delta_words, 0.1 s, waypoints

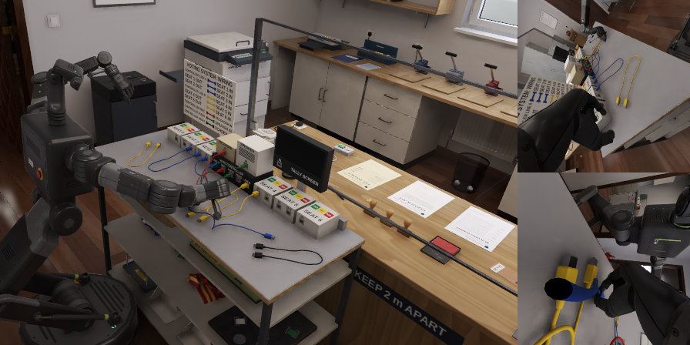R -201 1066 1576, -19 69 69, -96 0 -26, 2, tips 18 34 124, 18 57 126, 6 45 63, -10 43 56, -22 42 51. L -597 867 2173, 26 94 23, -67 0 74, 20, tips 15 -22 124, 15 -71 126, 7 -43 74, -10 -40 66, -21 -39 59. Base. Camera 1941, 4 49 87, 100 -9 0

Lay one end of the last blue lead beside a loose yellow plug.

R down 1 cw 1 close 2t501504499i500496499m500500500r500499500l500500500 L right 1 tipaway 0 open 1t500500500i500499500m500500500r500500500l500500499 B500500500
